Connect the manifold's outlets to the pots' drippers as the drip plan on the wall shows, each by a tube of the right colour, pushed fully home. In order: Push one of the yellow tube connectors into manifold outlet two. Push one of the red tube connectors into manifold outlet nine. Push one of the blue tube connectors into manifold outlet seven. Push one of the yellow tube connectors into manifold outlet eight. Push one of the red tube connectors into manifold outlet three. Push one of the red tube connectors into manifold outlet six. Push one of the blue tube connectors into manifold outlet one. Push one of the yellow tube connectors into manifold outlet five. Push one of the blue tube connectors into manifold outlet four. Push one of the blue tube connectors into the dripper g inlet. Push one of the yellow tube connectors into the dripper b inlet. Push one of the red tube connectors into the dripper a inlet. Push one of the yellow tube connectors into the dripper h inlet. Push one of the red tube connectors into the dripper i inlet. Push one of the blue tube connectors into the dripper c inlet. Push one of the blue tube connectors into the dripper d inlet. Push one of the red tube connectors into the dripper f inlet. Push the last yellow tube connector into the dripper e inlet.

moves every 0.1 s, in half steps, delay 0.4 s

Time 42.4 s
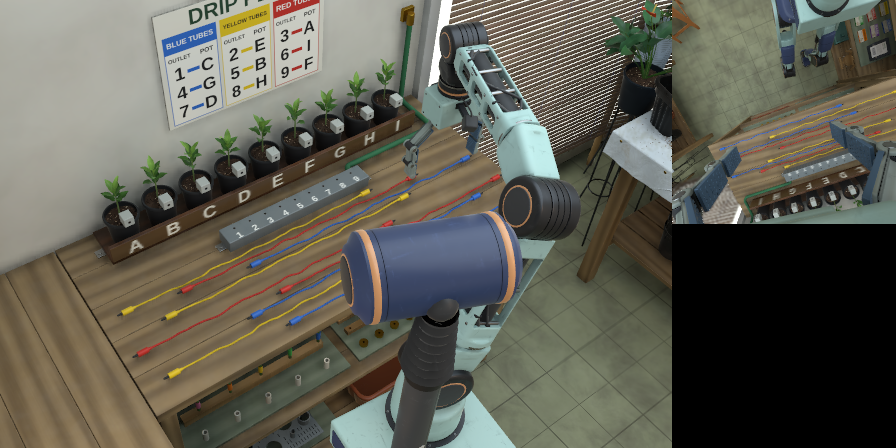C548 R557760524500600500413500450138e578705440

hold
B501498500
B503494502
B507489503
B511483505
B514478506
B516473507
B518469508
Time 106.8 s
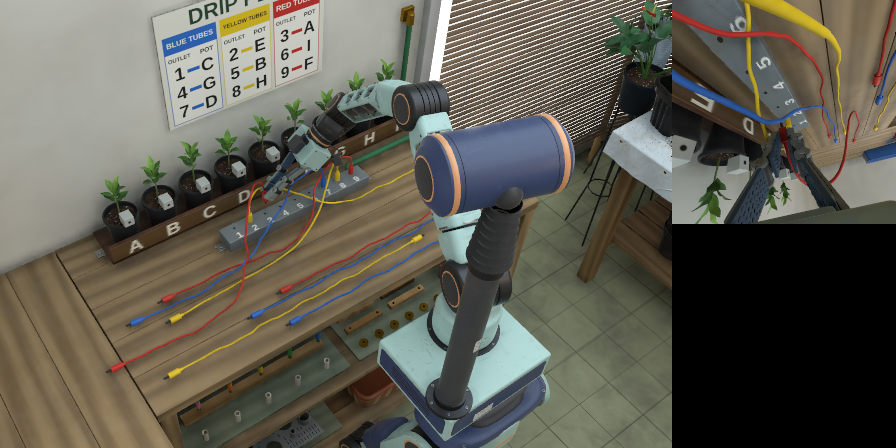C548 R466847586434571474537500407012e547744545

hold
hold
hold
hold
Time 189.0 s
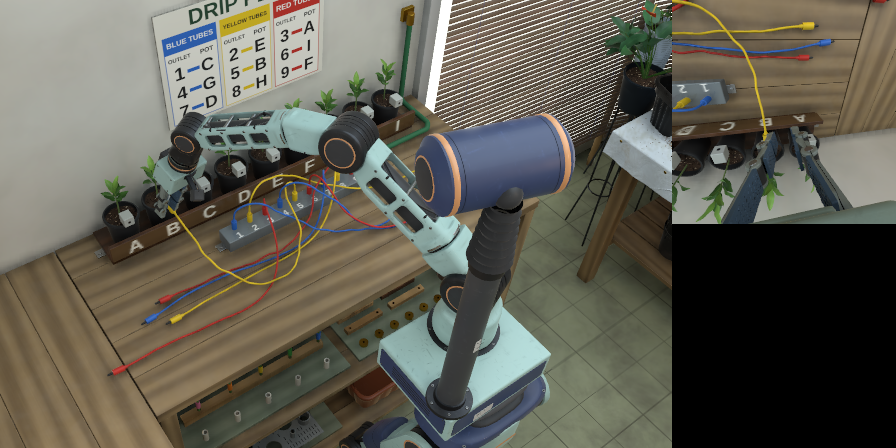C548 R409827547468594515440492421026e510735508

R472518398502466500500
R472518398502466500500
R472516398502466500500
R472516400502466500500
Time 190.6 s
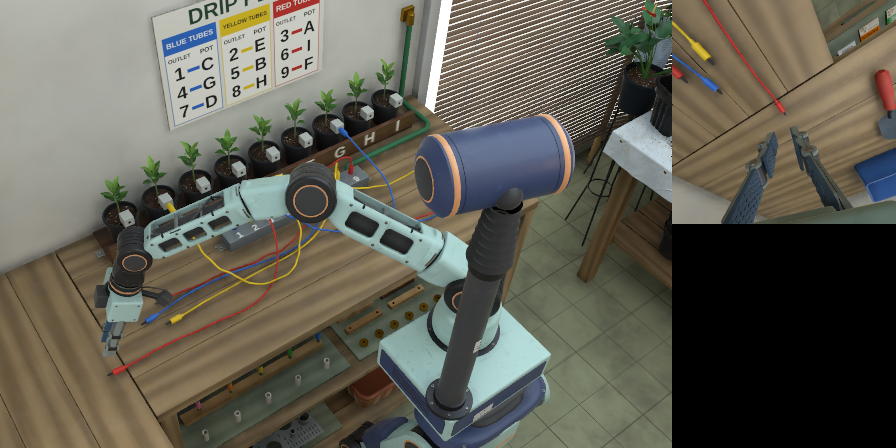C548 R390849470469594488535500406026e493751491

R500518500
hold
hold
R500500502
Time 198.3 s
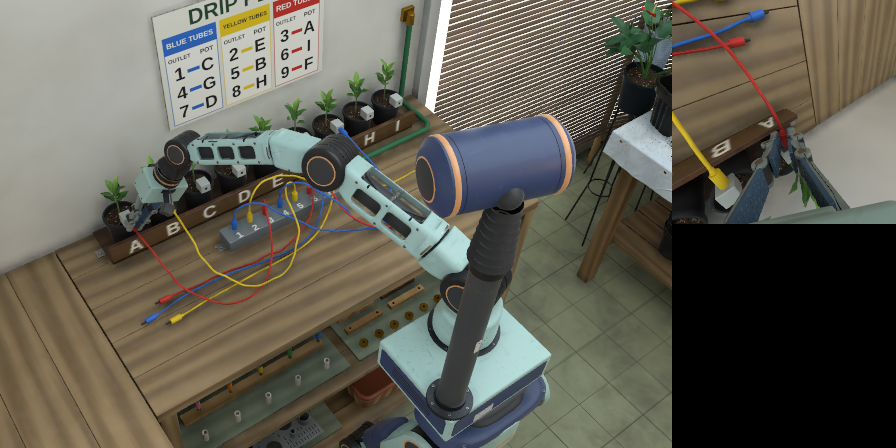C548 R389841552449586501426457449013e503756518

R502500498500500498513
hold
hold
hold
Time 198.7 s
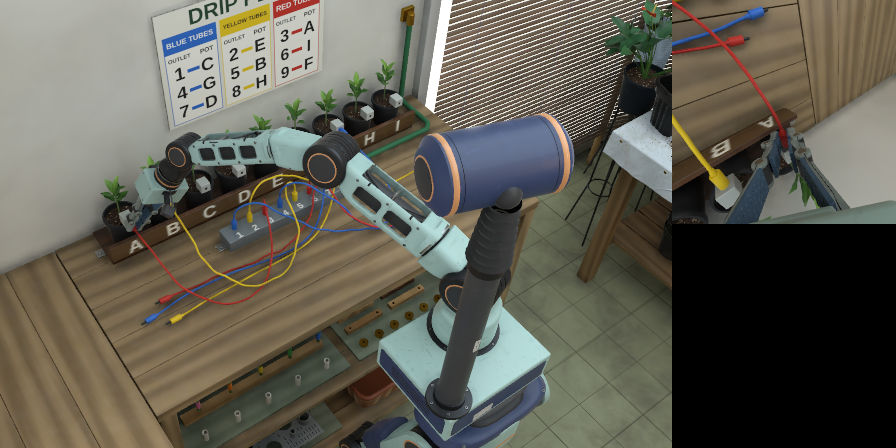C548 R389841551448585502426456449013e503755518

hold
hold
R502496500
R506488499
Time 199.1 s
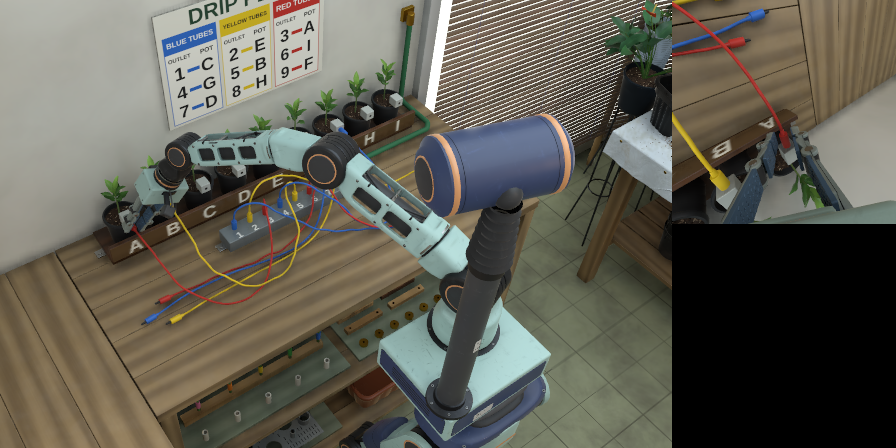C548 R389841551449586502426457449026e503755517

R512476501500496500500
R520464500502492500500
R524454500506484499500
R528448497508474499500
R527460489510468497500
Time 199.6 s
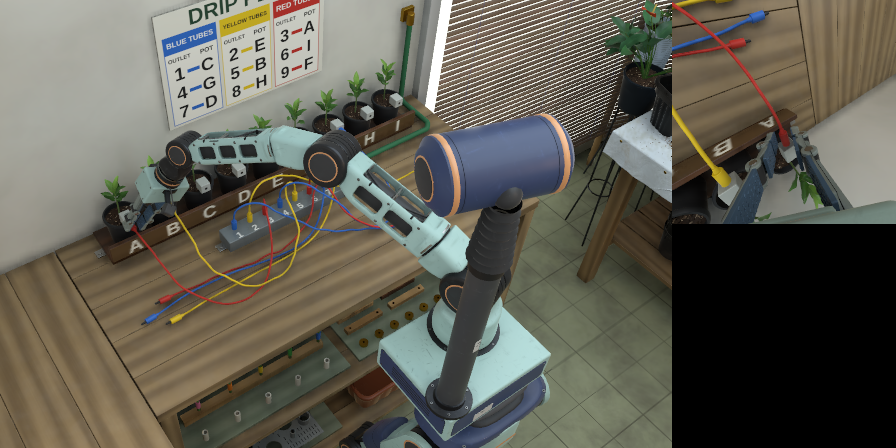C548 R390839551449586502426457448026e503754517

R526480479510466497500
R525500463510466497500e523482514
R524516455510466499500
R523526451512464499500
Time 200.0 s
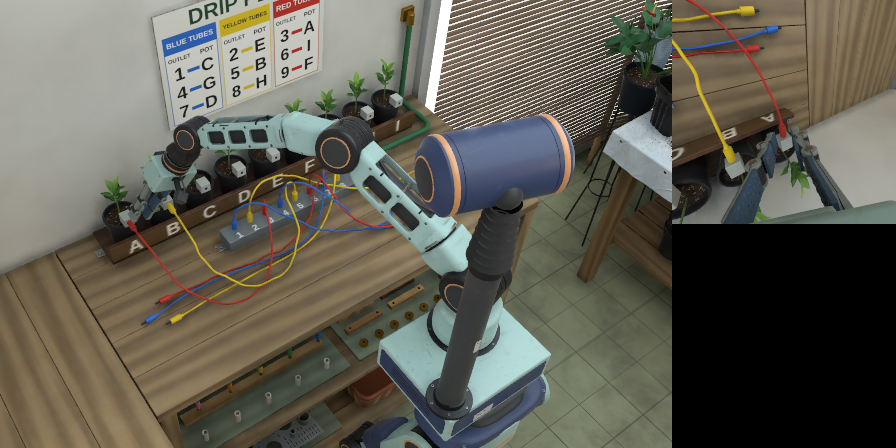C548 R396829551449586498435460436026e509746519

R525530447512464497500
R525528445510464497500
R525528447510466497500
R525528447512466499500
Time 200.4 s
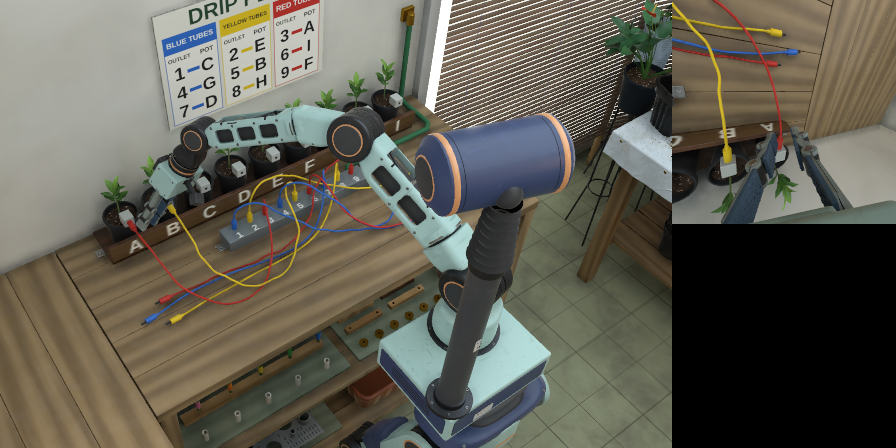C548 R401830543451587493453466418026e514742521

R523526449512466499500
R525528449510464497500
R525530449510464497500
R525530447510464497500
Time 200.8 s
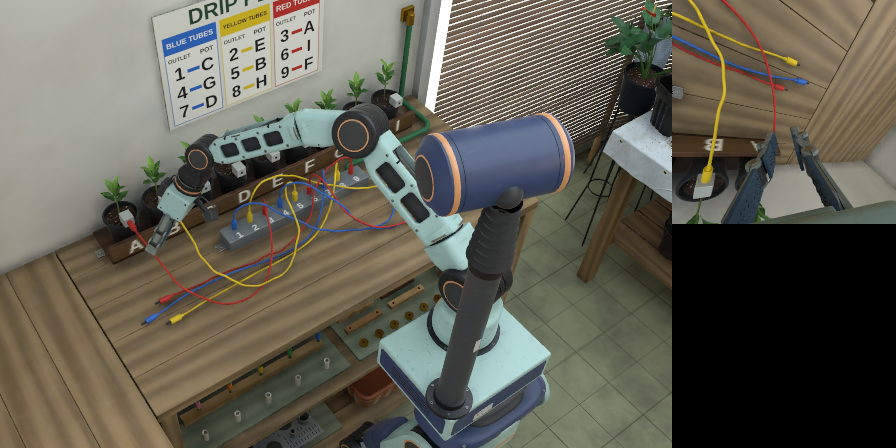C548 R407837530455589488479476405026e517739521

R523526447512466499500
R523528447512466499500
R523528451512466497500
R520532460510464497500
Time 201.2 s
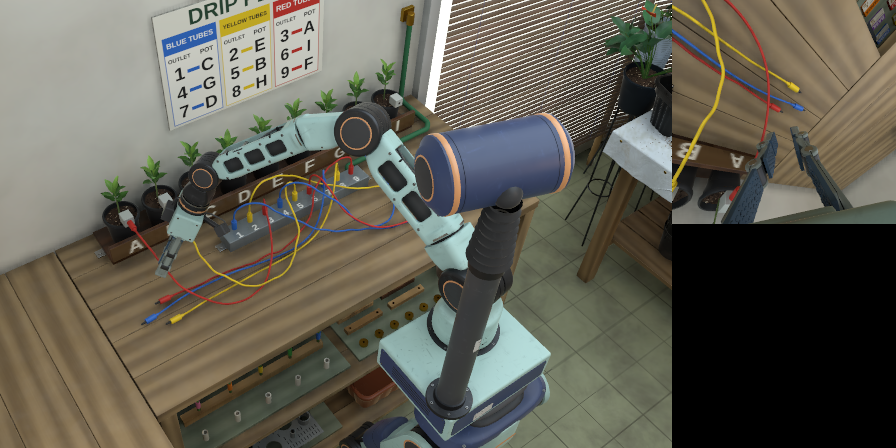C548 R412843519460590484505484401026e517738521

R513534473510466499500
R509538485510466499500
R503538494510468497500
R502538500510474497500
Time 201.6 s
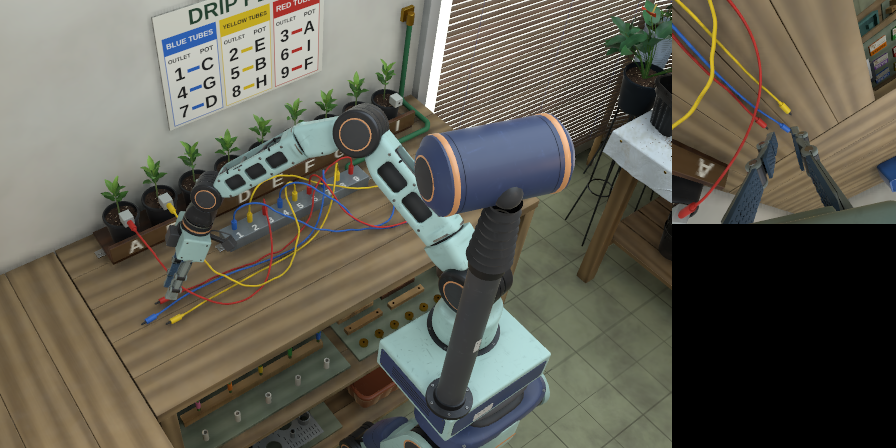C548 R417849508466592482530493405026e516738520

R500532500508480499500
R500522500504488500500
R500512502
hold
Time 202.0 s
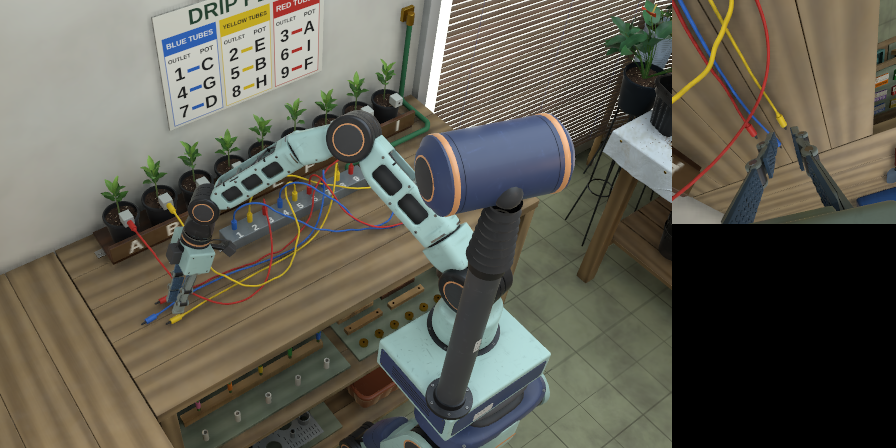C548 R418857507471594481550498413026e513743521

R500502500
hold
hold
hold
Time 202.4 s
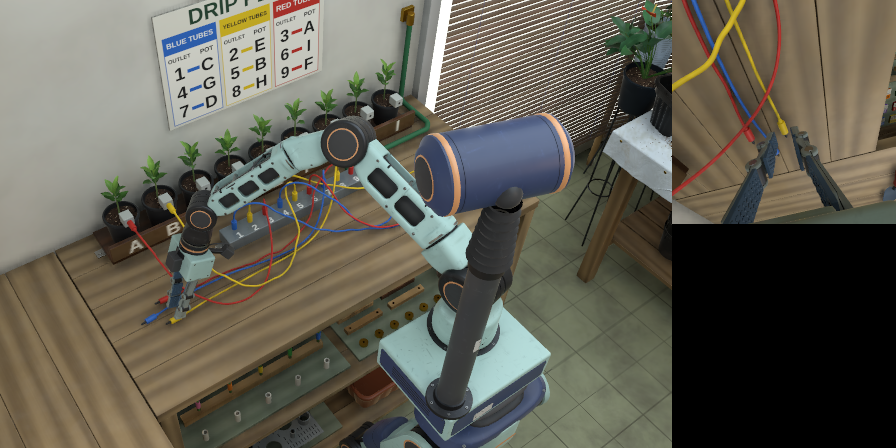C548 R418861507473594482556500417026e511746522

R500506502500496500500
R500516502498494500500
R498528502498494500500
R498532502498494500500
R498528500
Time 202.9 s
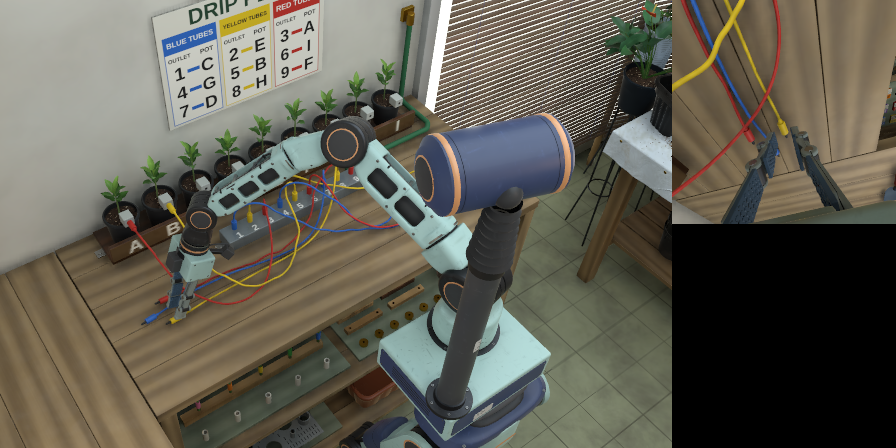C548 R418861507473594481557500418026e511747522

R500520500
R502512500
hold
hold
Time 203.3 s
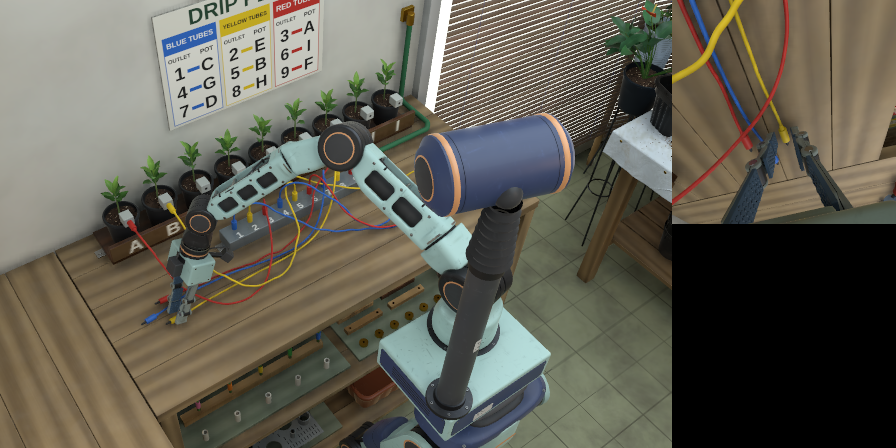C548 R418867507474594479560499420026e510751524

R500506500500500500490
R500506500500500500490
R500506500500500500490
R500506502500500500490
R500504502500500500492
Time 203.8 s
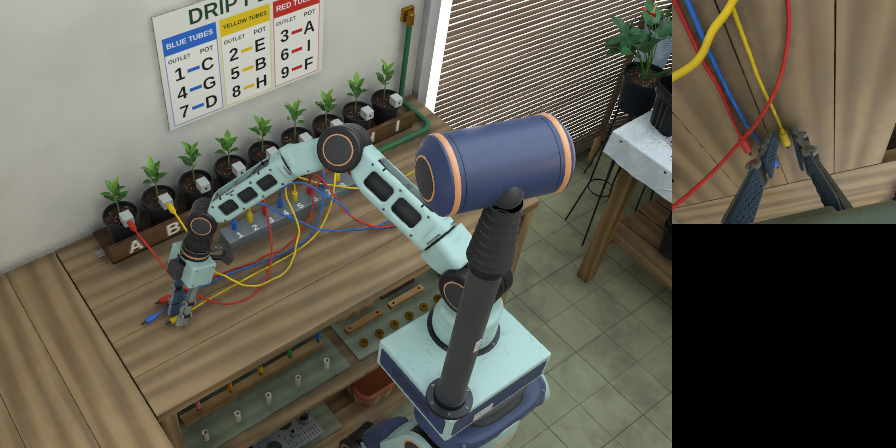C548 R418868507473594479560499420026e509753525

R500504502500500500493
R500504502502500500493
R500504502502500500493
hold
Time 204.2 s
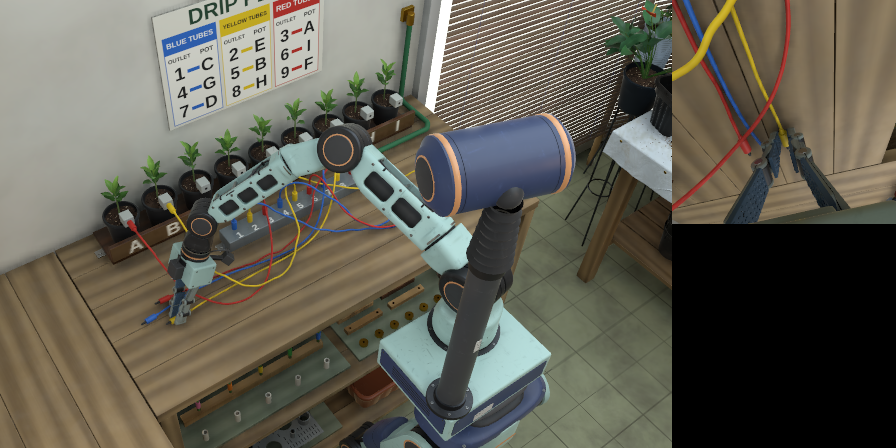C548 R418868507473594479560499420013e509753525

hold
R500496502
R502484502
R506460499500504500500
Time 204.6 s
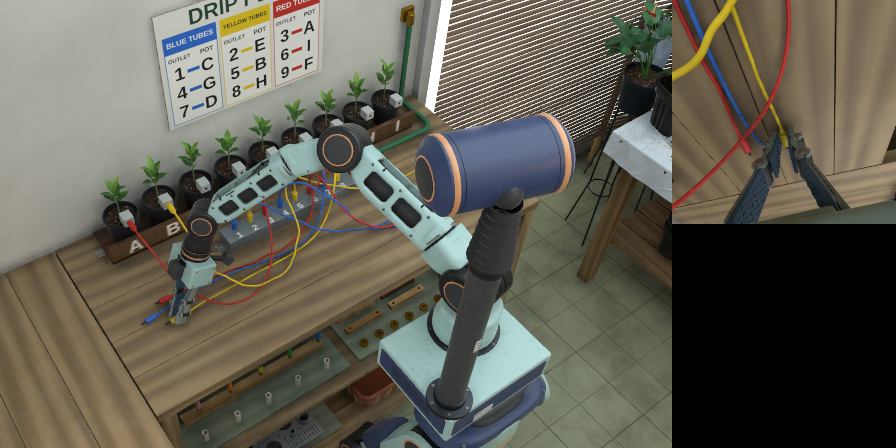C548 R418868507473594479560500420013e509753524

R514442497500508500500
R538444494500512500500
R565462492500514500500
R590480491500516500500
R605492488500518498500
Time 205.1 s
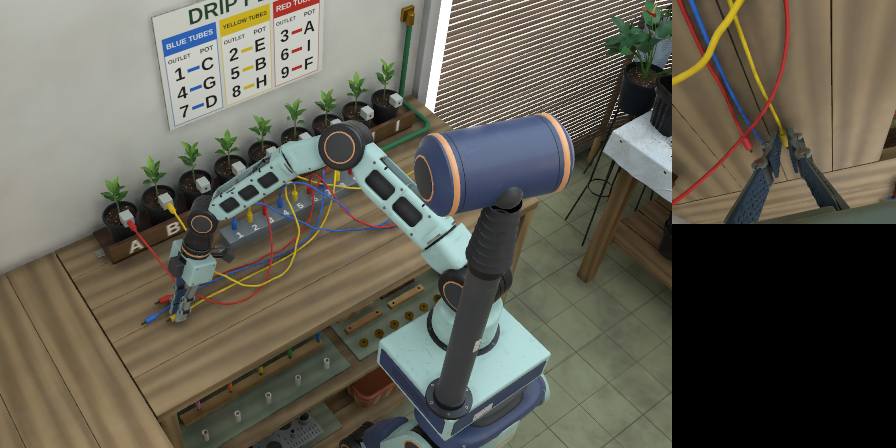C548 R418865507473594480559500419013e511750524

R611500487500518498500
R611500487500516498500
R609500489500516498500
R608500495502516496500
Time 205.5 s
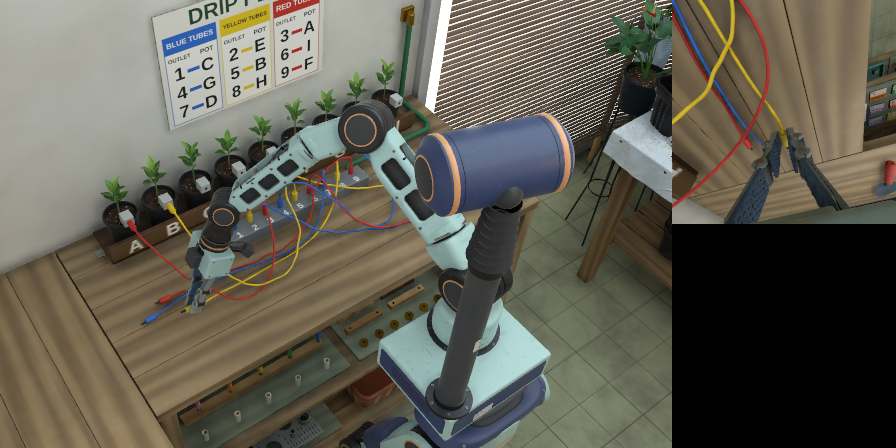C548 R434856505469594484549501413013e523730520

R602502512502516496500
R600502532500516498500
R593500551500516500500
R590498561500516498500
